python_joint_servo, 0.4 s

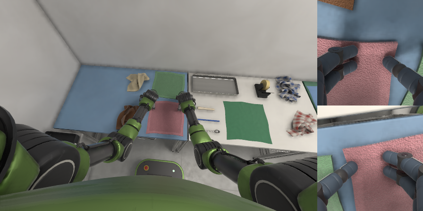R joints -15 12 66 -16 -40 -155, 581 -109 820, 0 0 -100, -100 2 0, 34, tips 0 -26 146, 12 25 147, -12 25 147. L joints -16 12 67 -17 -41 -154, 575 98 819, 0 0 -100, 100 1 0, 34, tips 0 26 146, 12 -25 147, -12 -25 146. Torso joints 767. Base. Head 6 63. Camera 97 6 1753, 45 5 -89, 10 -99 0
right.servo_j([-0.260, 0.209, 1.157, -0.284, -0.703, -2.705])
right.gripper.move(0.034)
right.move_thumb(0.000, -0.026, 0.146)
right.move_index(0.012, 0.025, 0.147)
right.move_middle(-0.012, 0.025, 0.147)
left.servo_j([-0.287, 0.201, 1.166, -0.299, -0.710, -2.683])
left.gripper.move(0.034)
left.move_thumb(0.000, 0.026, 0.146)
left.move_index(0.012, -0.025, 0.147)
left.move_middle(-0.012, -0.025, 0.146)
torso.move(0.767)
base.move(0.000, 0.000, 0.000)
head.move(0.101, 1.100)

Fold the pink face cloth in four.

right.servo_j([-0.258, 0.219, 1.128, -0.288, -0.685, -2.699])
left.servo_j([-0.287, 0.211, 1.140, -0.304, -0.695, -2.676])
left.move_middle(-0.012, -0.025, 0.147)
head.move(0.103, 1.100)
